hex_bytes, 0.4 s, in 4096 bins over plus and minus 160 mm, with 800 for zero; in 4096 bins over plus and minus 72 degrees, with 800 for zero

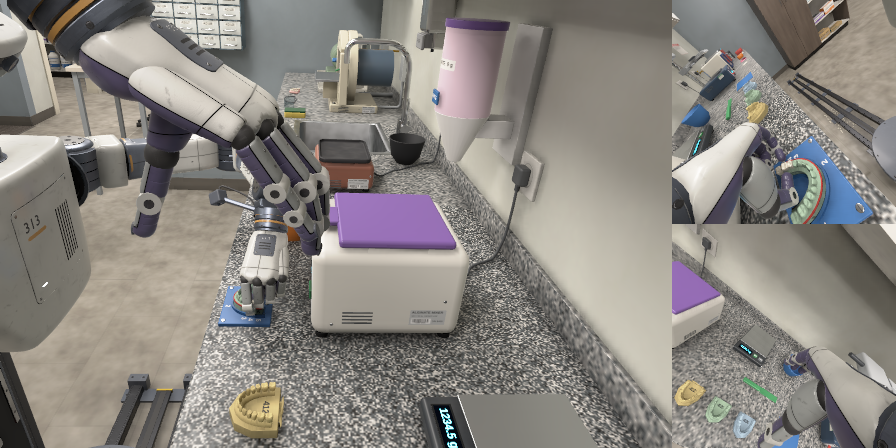R -71 154 293, 0 100 0, 100 0 6, 96, tips 15 -12 123, 21 106 124, 4 106 125, -13 107 122, -28 104 102. L -119 508 645, -3 100 -5, 5 5 100, 10, tips 18 -28 107, 19 -60 108, 6 -45 63, -10 -43 56, -22 -42 51. Camera 529, 2 46 89, 100 -5 0

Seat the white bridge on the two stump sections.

8008008008008008000008008008008008008008008008008008008008008008008207F170D800800800E367FA8148097F078480180080986980581986380781A854
